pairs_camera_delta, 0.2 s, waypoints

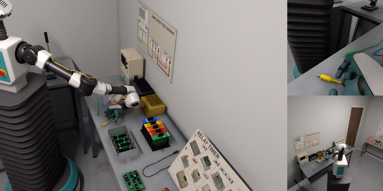R -218 163 1782, -35 92 19, -76 -40 51, 12, tips 17 28 106, 18 66 108, 7 44 74, -9 40 65, -21 39 59. Base. Camera 1207, 3 -81 -58

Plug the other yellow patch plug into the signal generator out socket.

position x=-17 y=+9 z=+7 grip=-5 thumb thumb_x=+0 thumb_y=+2 thumb_z=+0 index index_x=+0 index_y=-2 index_z=+0 middle middle_x=+0 middle_y=+0 middle_z=+0 ring ring_x=+0 ring_y=+0 ring_z=-1 little little_x=+0 little_y=+0 little_z=+0 | base forward=+0 left=+0 turn_left=+0.0
